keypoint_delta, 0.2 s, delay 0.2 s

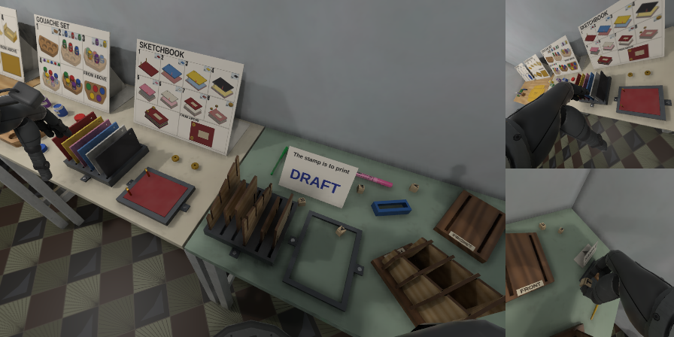R 564 480 179, -1 100 0, 98 1 -21, 4, tips 15 33 124, 16 59 125, 7 45 62, -10 42 56, -22 42 51. L -387 350 341, 0 100 0, 21 0 -98, 96, tips 15 12 123, 21 -106 124, 4 -106 125, -13 -107 122, -28 -104 102. Base. Camera 632, 0 76 65, 100 0 0

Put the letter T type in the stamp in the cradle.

R541512400508500503496500496t501511497i502489496m500500500r500500500l501499500 L500499499 B500500500
